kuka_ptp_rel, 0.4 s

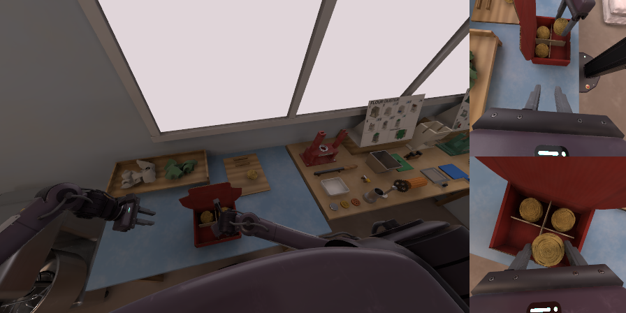R joints 2 25 -53 100 -13 -67 52, 358 -28 101, 29 9 -95, 32 -95 0, 66. L joints 36 62 -52 94 -70 5 15, 422 242 224, -4 -50 -87, -100 9 0, 28. Torso joints 935. Base. Head -16 50. Camera 128 -19 862, 61 -18 -77, -27 -96 0

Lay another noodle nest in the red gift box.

R: PTP_REL {A1 6.96, A2 -9.40, A3 -11.37, A4 -8.80, A5 16.64, A6 -6.78, A7 8.14}
R: GRIP(63.6)
L: PTP_REL {A1 -0.03, A2 0.04, A3 0.02, A4 0.12, A5 0.03, A6 -0.04, A7 0.08}
